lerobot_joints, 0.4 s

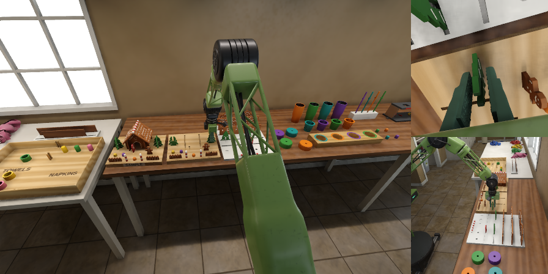R joints -3 51 89 0 40 93, 957 48 32, 0 0 -100, -100 0 0, 22. Torso joints 615. Base. Camera 27 185 757, 80 -9 -60, -11 -99 0
{"j1.pos": -3.1, "j2.pos": 51.3, "j3.pos": 88.7, "j4.pos": -0.2, "j5.pos": 40.2, "j6.pos": 93.2, "grip.pos": 21, "t1.pos": 614.7, "forward.pos": 0.0, "left.pos": 0.0, "turn_left.pos": 0.0}

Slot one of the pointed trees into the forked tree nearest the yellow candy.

{"j1.pos": -3.1, "j2.pos": 50.6, "j3.pos": 88.6, "j4.pos": -0.2, "j5.pos": 41.0, "j6.pos": 93.2, "grip.pos": 21, "t1.pos": 614.8, "forward.pos": 0.0, "left.pos": -0.1, "turn_left.pos": 0.0}
